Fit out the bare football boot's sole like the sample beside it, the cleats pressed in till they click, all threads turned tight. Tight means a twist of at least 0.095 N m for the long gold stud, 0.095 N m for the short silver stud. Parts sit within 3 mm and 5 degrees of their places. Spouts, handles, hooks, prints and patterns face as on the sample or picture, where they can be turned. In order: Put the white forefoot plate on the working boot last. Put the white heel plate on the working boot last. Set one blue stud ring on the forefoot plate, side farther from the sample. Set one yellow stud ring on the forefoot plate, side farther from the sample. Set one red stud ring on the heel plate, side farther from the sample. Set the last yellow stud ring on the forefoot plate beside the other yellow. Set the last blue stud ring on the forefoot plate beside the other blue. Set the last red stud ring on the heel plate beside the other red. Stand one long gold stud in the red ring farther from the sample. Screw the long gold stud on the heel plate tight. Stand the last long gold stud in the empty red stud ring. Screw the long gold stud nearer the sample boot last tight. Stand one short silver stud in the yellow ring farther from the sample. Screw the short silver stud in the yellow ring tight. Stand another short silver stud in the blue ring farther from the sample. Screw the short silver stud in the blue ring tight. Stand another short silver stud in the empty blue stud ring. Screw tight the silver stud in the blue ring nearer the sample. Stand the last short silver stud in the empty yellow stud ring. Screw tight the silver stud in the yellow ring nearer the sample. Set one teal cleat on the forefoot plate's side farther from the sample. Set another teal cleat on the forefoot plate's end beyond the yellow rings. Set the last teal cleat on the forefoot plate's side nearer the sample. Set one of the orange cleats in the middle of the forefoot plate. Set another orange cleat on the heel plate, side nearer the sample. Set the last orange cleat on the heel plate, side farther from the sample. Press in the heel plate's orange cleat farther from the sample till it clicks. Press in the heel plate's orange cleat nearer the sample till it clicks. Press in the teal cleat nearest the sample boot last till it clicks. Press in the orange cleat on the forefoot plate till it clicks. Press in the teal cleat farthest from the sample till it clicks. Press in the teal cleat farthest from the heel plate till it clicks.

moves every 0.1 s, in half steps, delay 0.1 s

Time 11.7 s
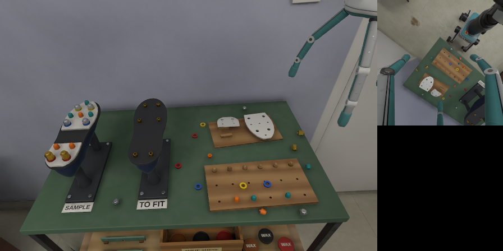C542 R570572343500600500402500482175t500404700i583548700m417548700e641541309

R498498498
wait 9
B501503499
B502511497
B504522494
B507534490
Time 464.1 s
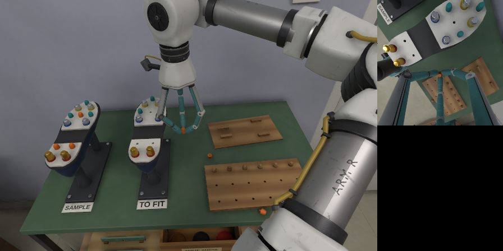C542 R488607360500600500584500554009t500489699i509505699m491506699e566549314

R401454585e392470556
R401462583
R407472577t500508497i489494495m511493496
R428494560t500509497i487493495m512492496
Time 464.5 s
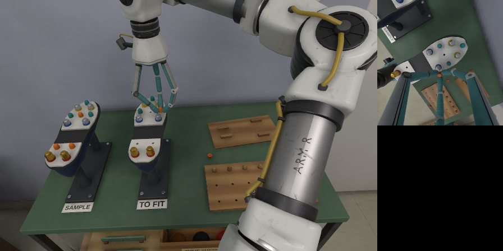C542 R473600374500600500584500554009t500489699i509505699m491506699e548543323

R451512540t500508497i489494495m511493496
R475516519t500507498i491495497m509493497
R490510508
Rm510493496
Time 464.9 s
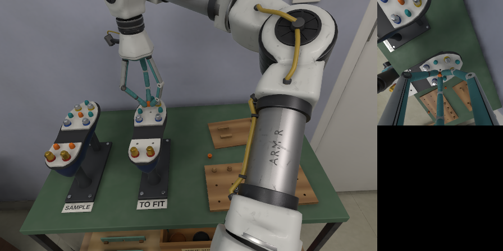C542 R465601380500600500584500554009t500489699i509505699m490506700e537543329

Ri491495496
hold
hold
R498500498
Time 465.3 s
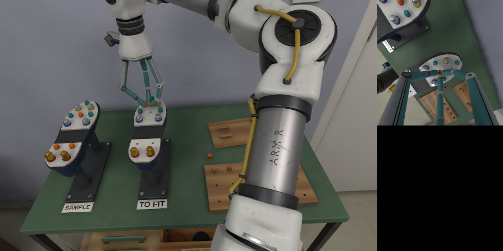C542 R465601381500600500584500554009t500489699i509505699m491505700e537543329

R498506498
R498510498
R498512498
R500512496
R498514496
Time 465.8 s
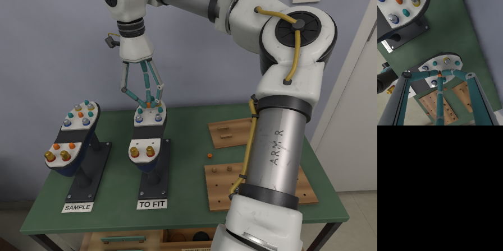C542 R465603381500600500584500554009t500489699i509505699m491505700e537544330

R498514498
R498514498
R498512498
R498512498
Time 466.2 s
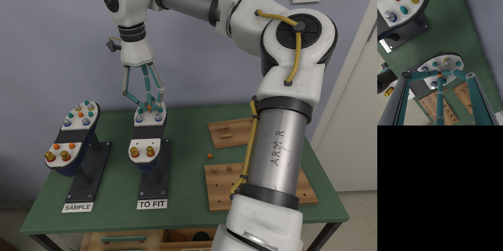C542 R465605381500600500584500554009t500489699i509505699m491505700e538545330

R498510498
hold
R498502498
hold
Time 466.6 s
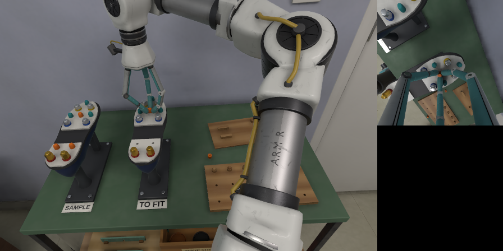C542 R465607381500600500584500554009t500489699i509505699m491505700e538546330

hold
hold
Rt500506498i493495497m509495496
Rt500502499i497498499m503498499
Rt500499500i500501500m499500500
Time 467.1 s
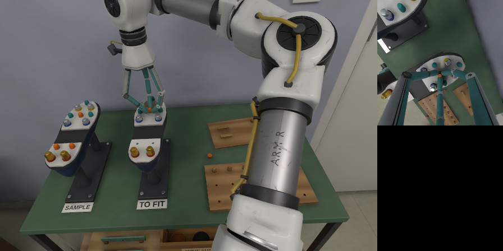C542 R465607381500600500584500554009t500488699i509505699m491506700e538546330

Rt500499500i501501500m499500500
Rt500498500i501501500m498501500
Rt500498500i502501500m498501500
Rt500495500i505503500m495503500
Ri505503500m495503500
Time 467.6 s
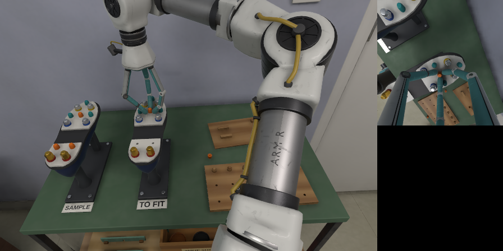C542 R465608381500600500584500554015t500485699i511506699m488507700e538546330

Rm495503499
Rm498501500
R498496496
R502478494
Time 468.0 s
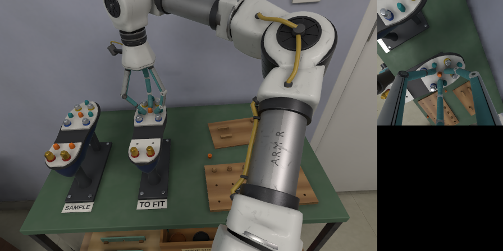C542 R465608381500600500584500554025t500482699i516509699m483510699e538546330

R510458488t500500501m501499500e506484486
R535444469
R564444446
R589460425500498500500
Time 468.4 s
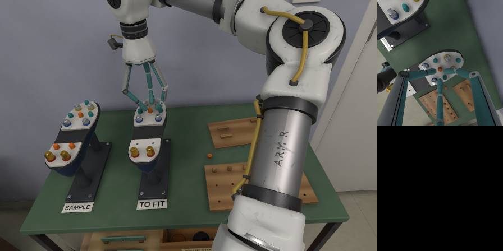C542 R468602378500600501584500554024t500482700i516509699m484509700e539544328

R605480416
R609504412e616522434
R609524412498498500500e617532430
R605540412
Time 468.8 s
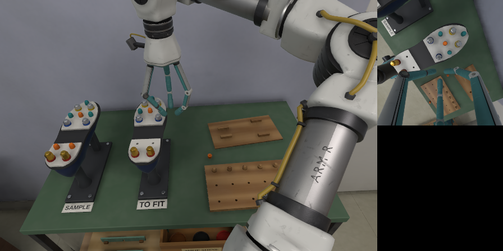C542 R484599366500600501584500555024t500482700i516509699m484509700e556544319

R603552414498496500500
R601558415
R601562415
R599562415498498498500e595574415
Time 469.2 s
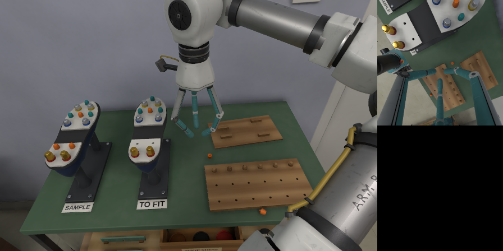C542 R501608352499600501583500556024t500482700i516509699m484509700e574551307

R599564417498498498500e589578409
R599564417e584582401
R599564417498498500500
R599564415
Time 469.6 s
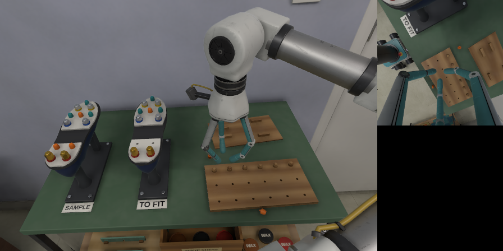C542 R518618339500600500582500557024t500482700i516509699m484509700e588563293

R597566419500496500500
R589572425
R578578435
R556576452498498498500
